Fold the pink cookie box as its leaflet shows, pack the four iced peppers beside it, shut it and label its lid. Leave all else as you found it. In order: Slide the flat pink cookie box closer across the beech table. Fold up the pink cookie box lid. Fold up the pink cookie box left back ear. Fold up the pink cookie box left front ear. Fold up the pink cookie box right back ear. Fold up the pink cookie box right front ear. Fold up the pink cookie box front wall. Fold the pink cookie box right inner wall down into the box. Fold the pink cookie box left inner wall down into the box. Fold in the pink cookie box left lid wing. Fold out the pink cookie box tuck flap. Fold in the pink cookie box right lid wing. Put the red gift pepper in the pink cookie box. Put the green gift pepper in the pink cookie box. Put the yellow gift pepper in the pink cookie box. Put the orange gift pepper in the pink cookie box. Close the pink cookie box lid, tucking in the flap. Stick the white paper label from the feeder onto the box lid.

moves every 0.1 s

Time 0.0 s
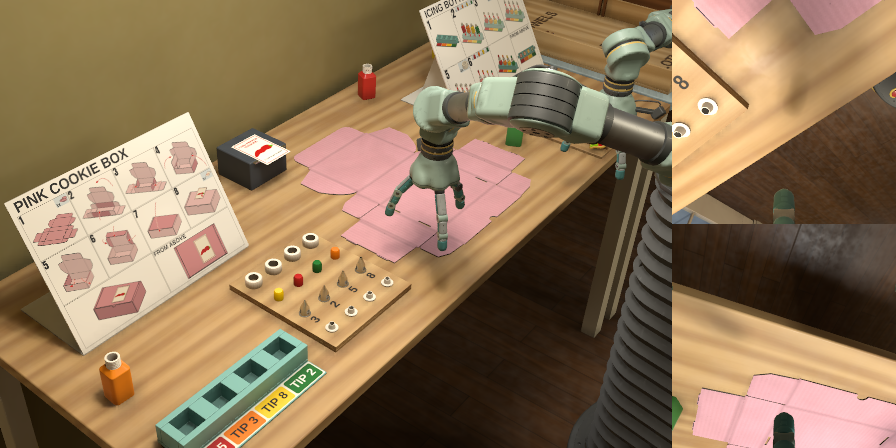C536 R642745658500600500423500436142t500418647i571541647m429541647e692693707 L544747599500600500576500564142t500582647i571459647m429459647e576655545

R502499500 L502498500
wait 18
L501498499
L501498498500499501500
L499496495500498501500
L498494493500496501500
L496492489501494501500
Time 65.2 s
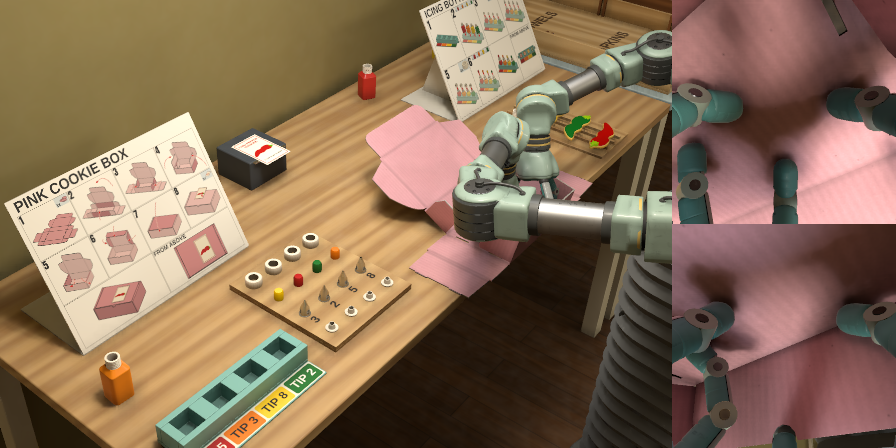C536 R605772635507594466595483474081t500456646i539524646m453528647e666697673 L581776628500600501431500428058t500538639i530480639m467482639e560715561

R501501501506499501500t500485501i515504501m500495500 Li507503502m500497501
R501499500510498501500t500486501i514503501m501495500
R501497501511497502500t500491500m502495500 Lt500499501i507503502
R501497502508492502500t500499500m503495500 Li507502502
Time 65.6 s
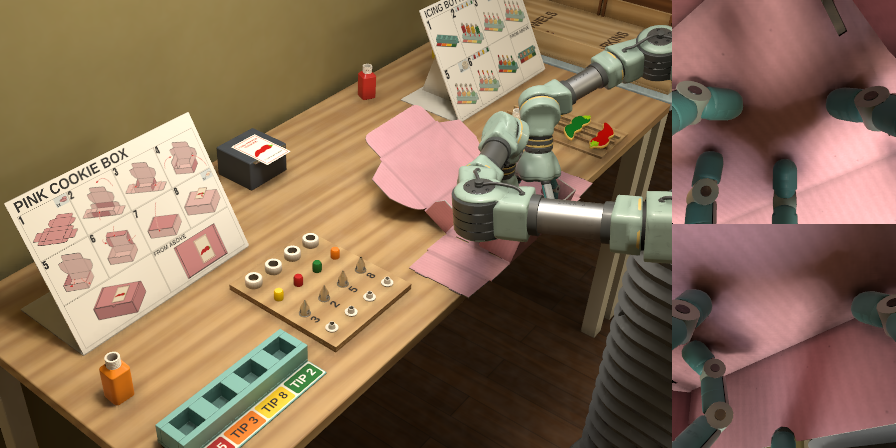C536 R606772636506596474596487474098t500441647i550528647m453526647e665693673 L581776628500600501431500428058t500537638i532482639m467482639e560715561

R500497505504487501500t500508499i501499500m504495499 Lm500497501
R499498507502482500500t500510500i492497500m505495500
R499499509501481500500t500509500i489497500m506496500 Li506501502
R499500508500485500500i491497500m507497500 Lm501498501
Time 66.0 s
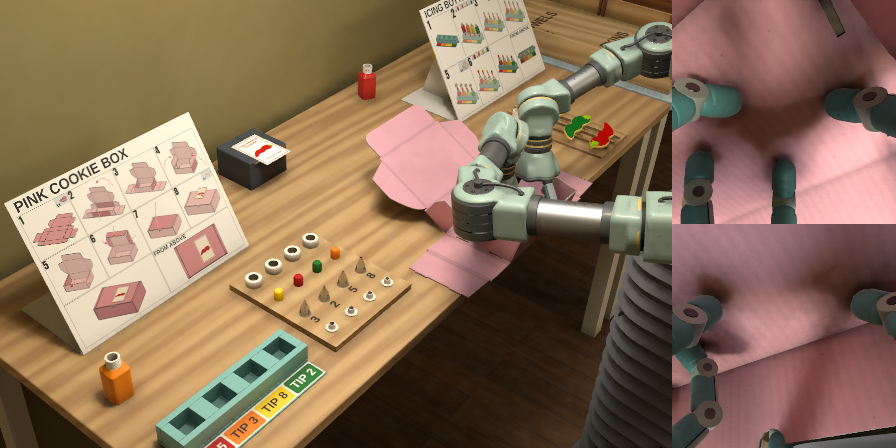C536 R606771637509597479599489491089t500449647i547526647m452523646e663691671 L581776628500600501431500428059t500536638i534482639m467481639e560715561

R500502507m508497500
R500507506m509497500 Li504500502
R501511505m510498500
R501510503m509499500 Li502500502
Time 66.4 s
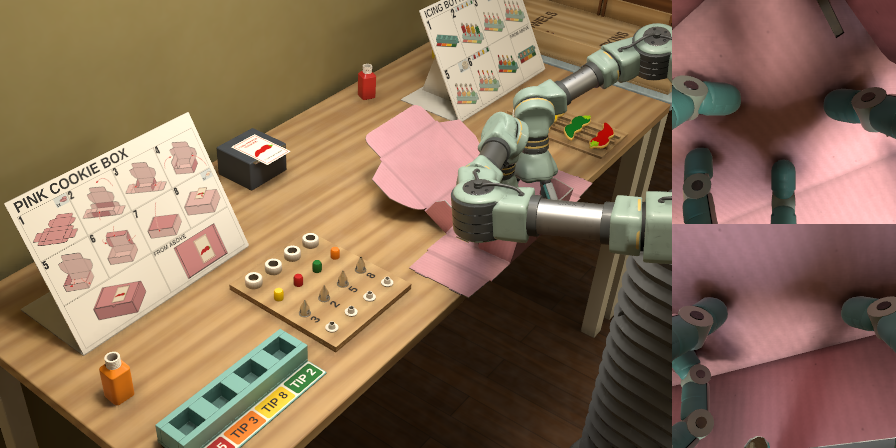C536 R605772639511597480599488498082t500452647i543524647m455522646e662692670 L581776628500600501431501428060t500536638i535482639m467480639e560715561

Rm509500500 Lt500501500
R501507502500500500500t500499500i500499500m509500500 Li501499502m501499501
R501507502 Li501499503
Rt500499500 Lt500501501i501498503
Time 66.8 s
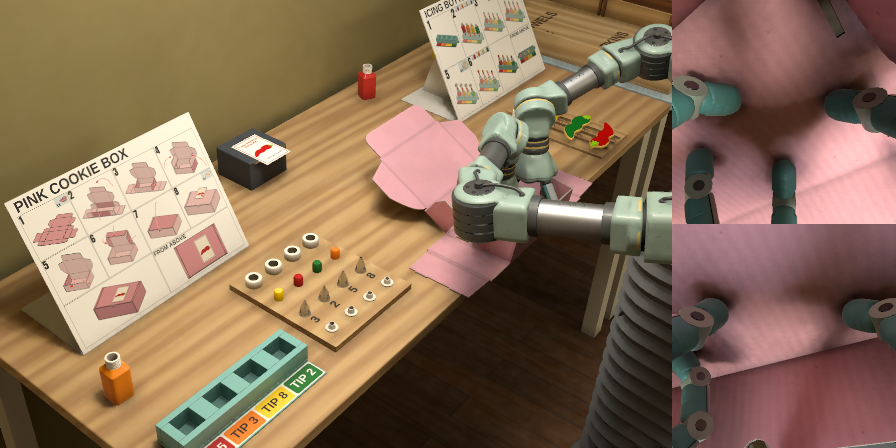C536 R605773639510598481599489498080t500452647i542526646m459525647e662692670 L581776628500600501431501428060t500536638i535483639m467481639e560715561

Ri500498501 Li500498503m502499501
L503501498t500509508i508493510m495494509
Rt500498500 L505482499t500512509i511491511m491492510
Ri500497501 L506462499t500509507i510491510m493493509
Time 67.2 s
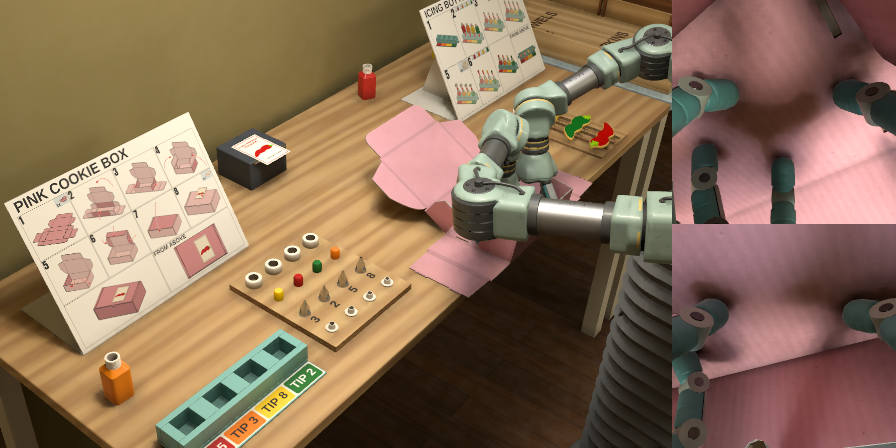C536 R605773639510598481599489498080t500452646i542526646m459525647e662692670 L581773628501600500431501428075t500545646i540477648m461476647e560714561

Rm505497500 L507446500t500511503i518487504m485490504
L504443500501498498500t500514500i512492498m487494499
Ri501496502m504497500 L497456498502494492500i507496497m490496498
L489472497504490486500i502500497m495499497
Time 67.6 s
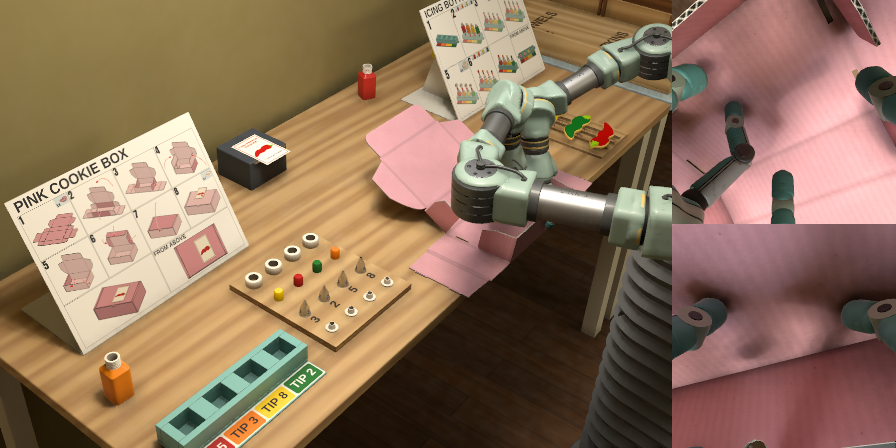C536 R605773639510598481599489498080t500451646i541525646m459524647e662692670 L582757628505600502433505426104t500559647i553469648m449469648e559704561

Ri501496502 L484482497505488482500
L482486497505487481500
Ri502496501 L483486497506487481500
Rm504497500 L483486497506486481500
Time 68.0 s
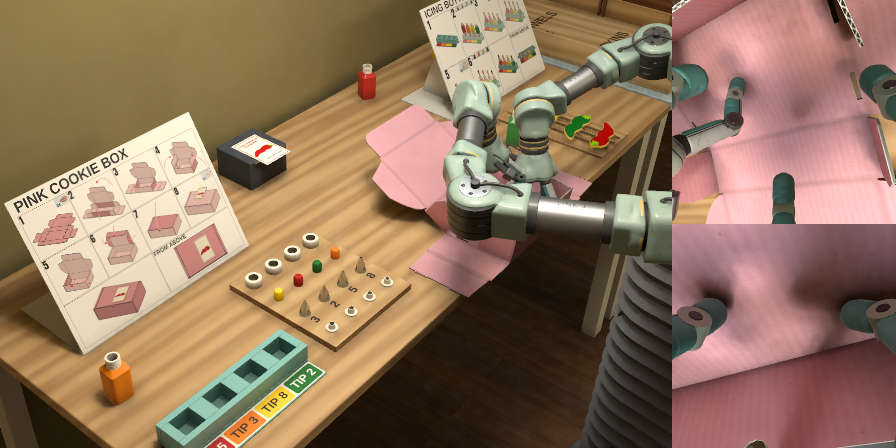C536 R605773639511598482599489498080t500451646i541525647m459525647e662691670 L577752627525596510448523418105t500560646i552470647m448469646e556707553

L483486496506486481500
Ri503496501 L483487496505486480500
Ri503495501m503497500 L484487496505487480500
Rt500499501 L484487497506487480500
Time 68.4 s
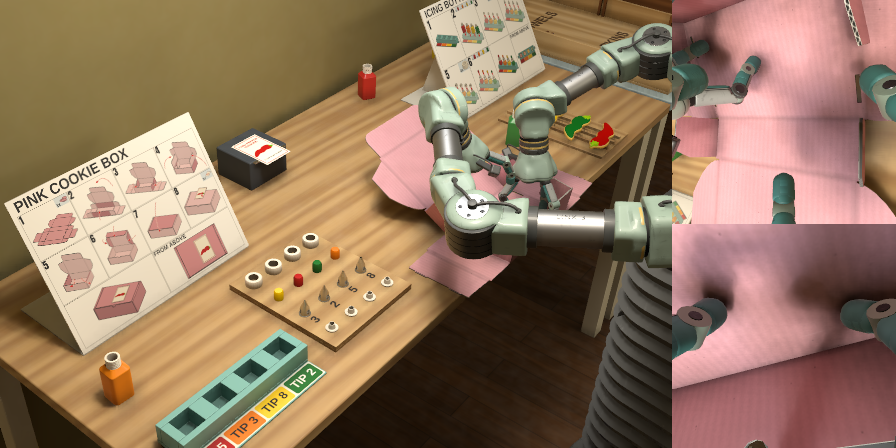C536 R605773639511598482599489498080t500451646i541525647m459524647e662691670 L571747626544587522468538413105t500560646i552470647m448469646e555711546

L484486497506487481500
L484489497506486481500
Ri504495501 L485494498505486481500
L486499499505486481500
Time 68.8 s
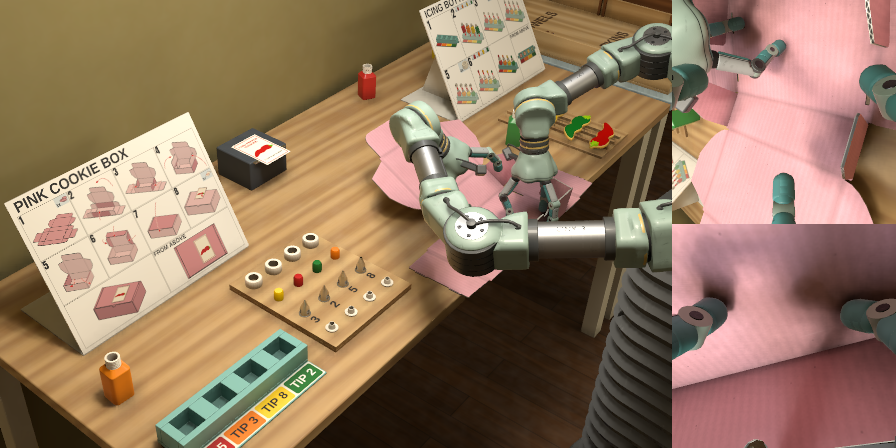C536 R605773639510598481599489498080t500452647i541525647m459524647e663691670 L566744625558574535492548413105t500560646i552470647m448469646e555716540

Ri504495500 L486503500506487481500
L487505500506487481500
Rm503497499 L487507500506487481500
L488507500506486481500
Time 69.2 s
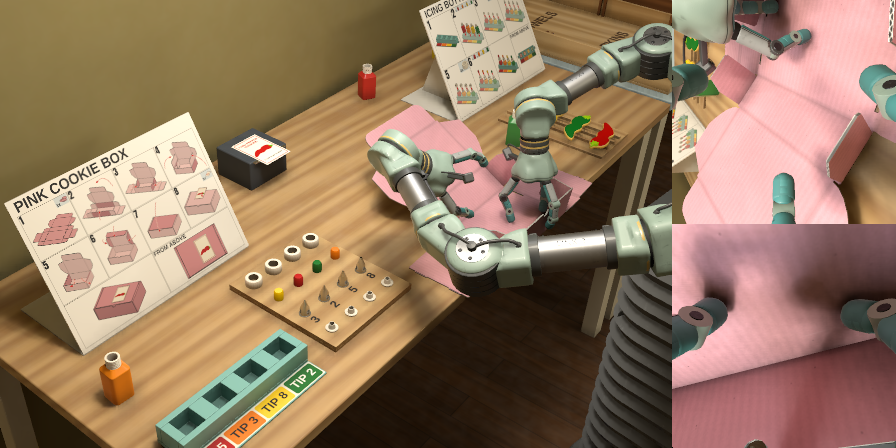C536 R605773639510598481599489498080t500452647i541525646m459524646e663691670 L562745625566557549516553417105t500560646i552470647m448469646e556723536

Ri505494500 L488507500506486480500
Ri505494501m502497500 L488506500506486480500
L488506500505487480500
L488507500505487481500
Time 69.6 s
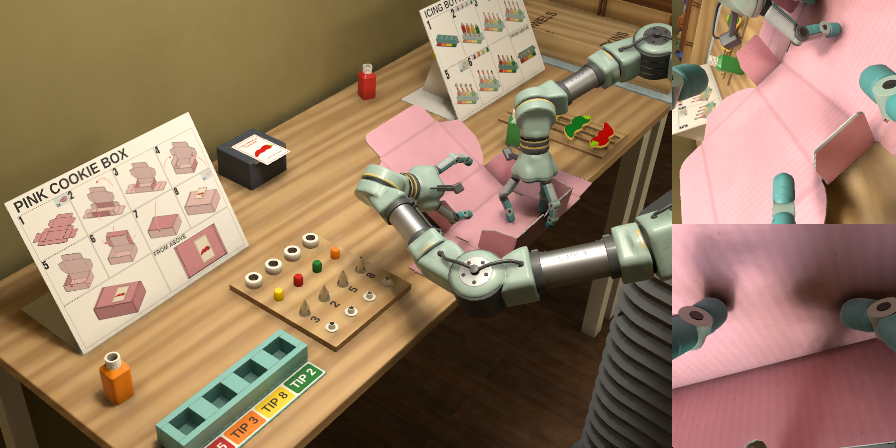C536 R605773639510598481599490498081t500451647i542524646m458524646e663692670 L558747626568540561538552424105t500560646i552470647m448469646e558732532

L489507500505486481500
L492508502505487483500
L497510506504490486500
L504513512503493490500
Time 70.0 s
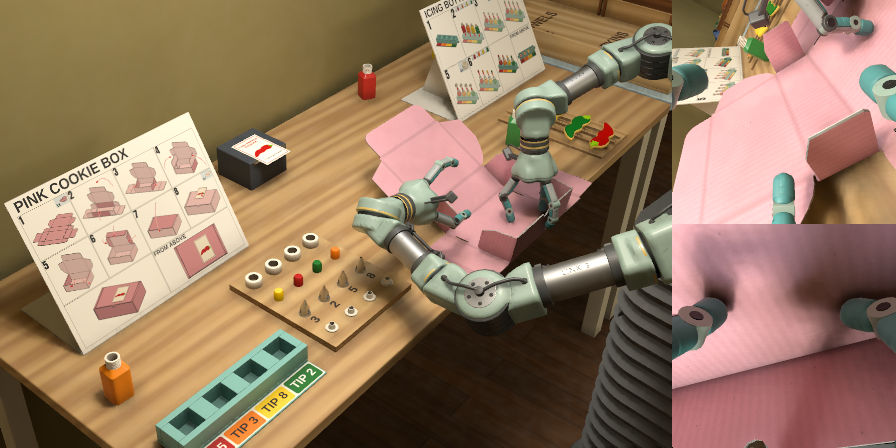C536 R605773639510598481599489498081t500451647i542524646m458524646e663691670 L555750627564522573560546434105t500560646i552470647m448469646e562739529

Ri505495501 L511516517
L516515515
L518510505
Rt500499500 L519502495
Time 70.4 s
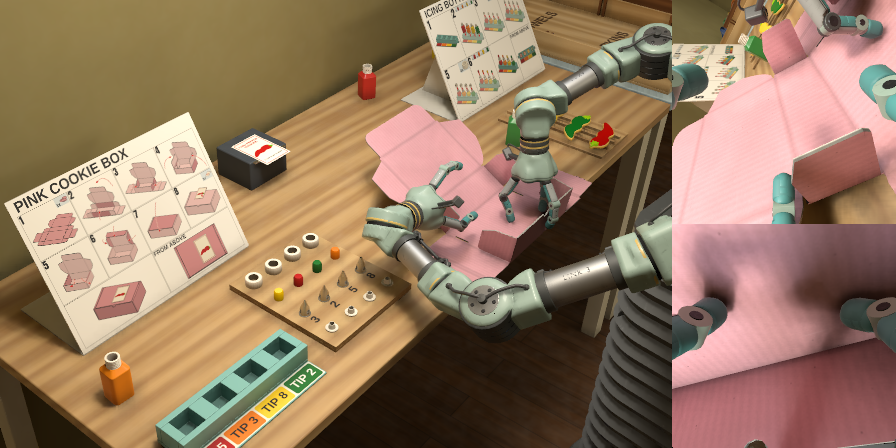C536 R605773639510598481599489498081t500451647i542524646m458524646e663691670 L560754631563519575563544436105t500560646i552470647m448469646e564745531

L518496488
Ri506495501m502498500 L518493486
L519493485499500499500
L519495485498500498500m500502500
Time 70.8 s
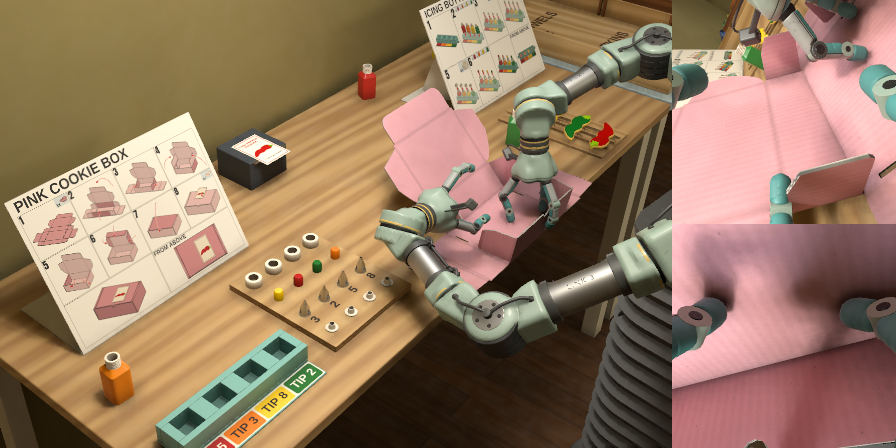C536 R605773639510598481599489498081t500451647i542524646m458524646e663691670 L565752626563519575563544436105t500560646i552470647m449467646e565746523

L520498485497501496500m499504500
L519502485496501496500
L519506486497500496500m498505501
L518511487499500499500m496505501
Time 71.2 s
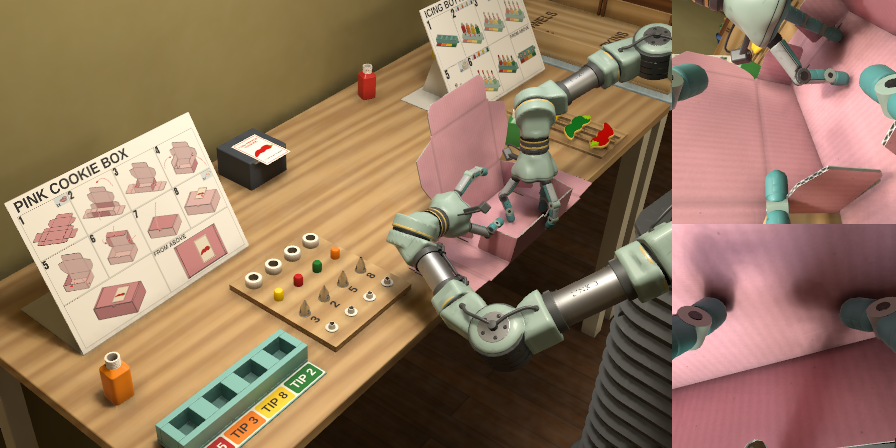C536 R605773639510598481599489498081t500451647i542524646m458524646e663692670 L571752621564519575564541435102t500560646i552470647m455466647e566747516

L515516489503500503500m494504500
L510516493504501505500m489507500
Ri506496501 L505514497503500504500m486506499
L504513499t500507500m485506499
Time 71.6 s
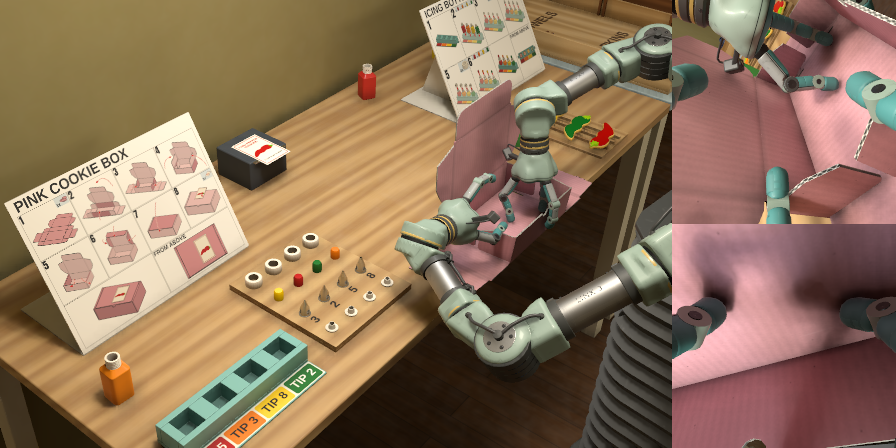C536 R605773639510598481599489498080t500451647i542524646m459523647e662692670 L574753619563518576561548437095t500551647i552470647m456468647e568748512

Lt500511500m485504499
Rm501499500 Lt500514500m484504499
Rt500500501m500499500 Lt500516499m483504498
Ri507497501 Lt500518499m482504498
Lt500519498m481504497
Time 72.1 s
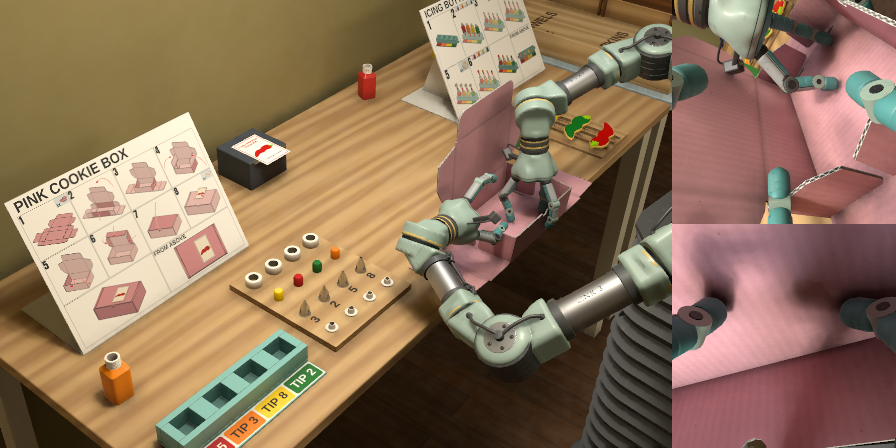C536 R605773639510598481599489498080t500451647i542524646m459523647e662692670 L574753619563519576561548437096t500552647i552470647m454469647e568748512

Rm500499500 Lt500520498m480504497
Lt500521497m479504497
Rt500500499m500499500 Lt500521496m479504496
Lt500521496m478504496
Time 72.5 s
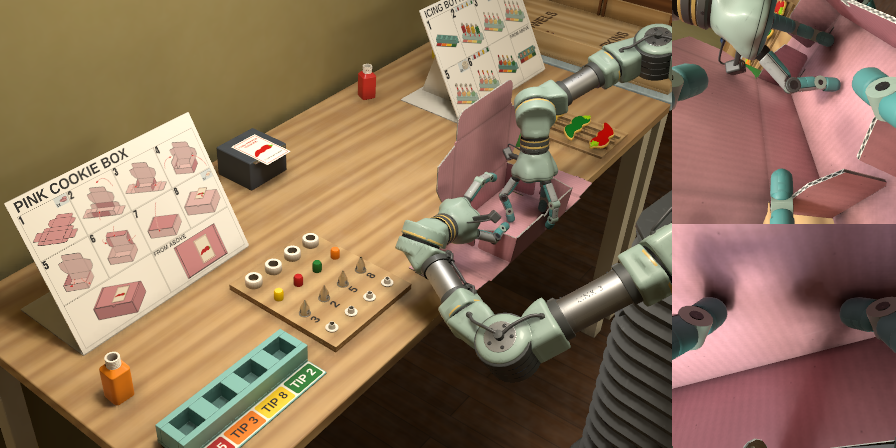C536 R605773639510598481599489498081t500451647i542524646m458524647e662692670 L574753619563519576561548437101t500558647i552470647m451470647e568748512

Lt500519496
Rt500501500i507497502m500501500 L502516501499500500500t500517497m478504496
Rm500501500 L501516501
Ri507498502 Lt500513498m477503496
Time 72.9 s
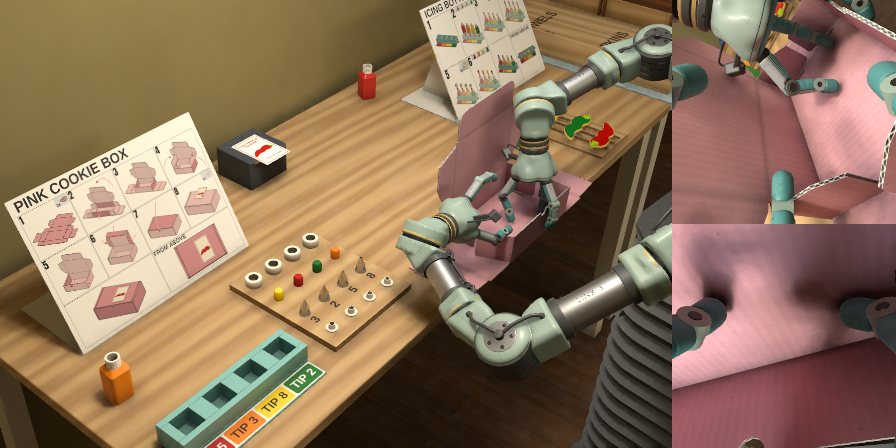C536 R605773639511598482599489498080t500451646i542524647m458524647e662692670 L574753619563519575561548437106t500565646i552470647m450470647e568748512

Lt500510497m477503495
Ri508498501 Lt500509498
Lt500508498m477503495
Rt500501501 Lt500507499m476503495
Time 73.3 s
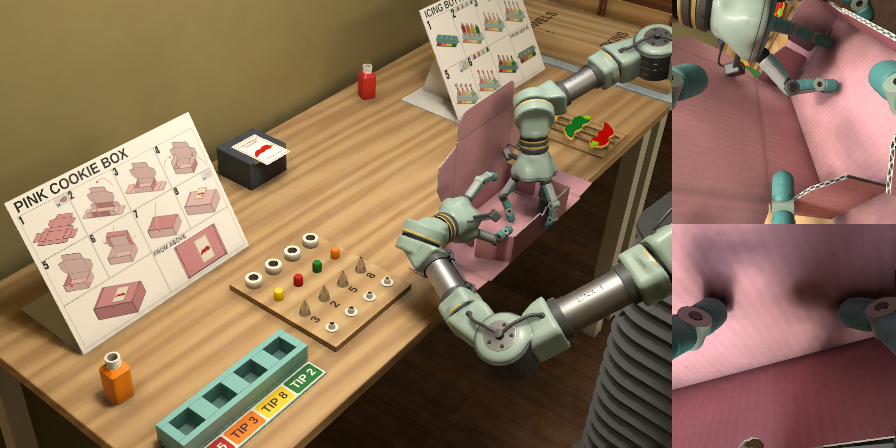C536 R605773639511598482599488498080t500451646i541524647m458524647e662692669 L574752619563519575561548437107t500566646i552470647m450470647e568748512

Lt500506499
Ri508499501 L502517502500498500500t500505499
L503517504500496499500t500505499m475502495
L504518505500495499500t500505499
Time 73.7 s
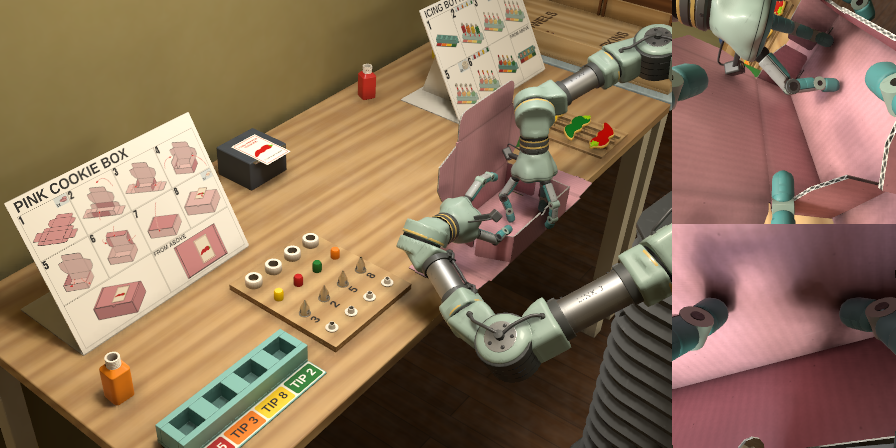C536 R605773639510598481599489497080t500452647i542524647m458524647e662692670 L574753619563519576561548437106t500564646i552470647m450470647e568748511

Ri508499500 L505518506500494499500t500505499m474502494
L505518506500494499500
Rt500499500i509499500 L505518506499494499500t500506500
L504518506499494499500m473502494
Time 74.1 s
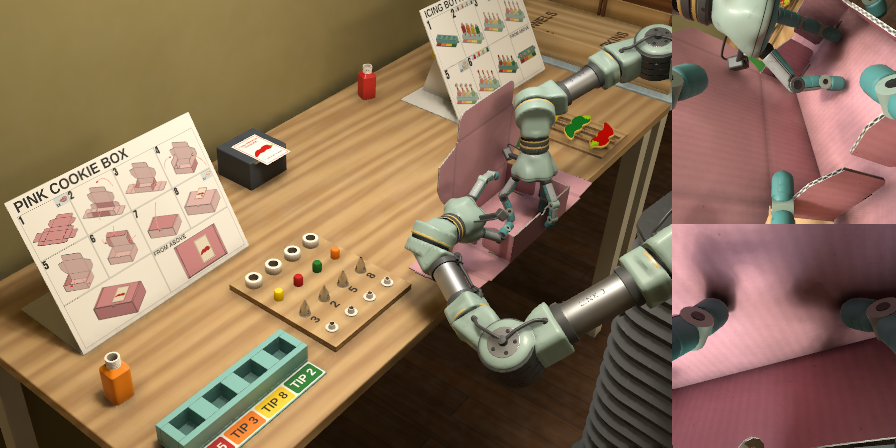C536 R605773639510598481599489497080t500452647i542524646m458524647e662692670 L575753620557519580565549442104t500560646i552470647m450470647e569749510

L504518506499495499500
L503518505499496498500
Lt500507499m472503494
Lm472503493
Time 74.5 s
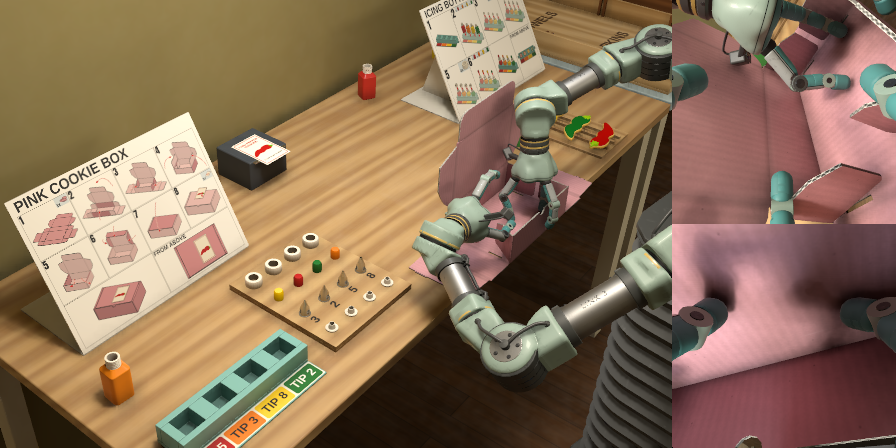C536 R605773639510598481599489497080t500452647i542524646m458524647e662692670 L576753621553519582568549445104t500561647i552470647m450469647e570750508

Rt500499500
Lm471504493
hold
R501498500
R502481500i509500501 Lm470504493
